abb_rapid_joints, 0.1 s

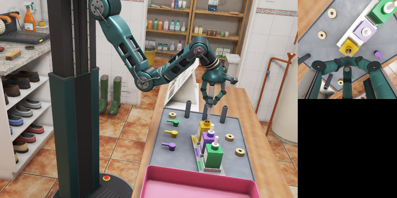R joints -10 32 107 22 -99 157, 551 125 214, 7 3 -100, -72 -69 -7, 7, tips 0 -11 152, 9 5 152, -12 7 152. Torso joints 748. Base. Camera 885 -862 692, -49 76 -44, 82 57 7
MoveAbsJ [-9.7,32.4,106.9,22.3,-99.3,156.8], vmax, fine, tool0;
g_MoveTo 6.8;
Set_thumb [0.0,-10.6,151.8];
Set_index [8.9,5.1,152.3];
Set_middle [-12.4,7.1,151.9];
Set_torso [747.7];
Set_base [0.0,0.0,0.0];

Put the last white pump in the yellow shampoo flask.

MoveAbsJ [-9.7,29.5,105.1,22.0,-94.8,155.0], vmax, fine, tool0;
g_MoveTo 0.0;
Set_thumb [0.0,-2.9,148.0];
Set_index [-2.0,-0.8,146.3];
Set_middle [-1.5,0.2,145.8];
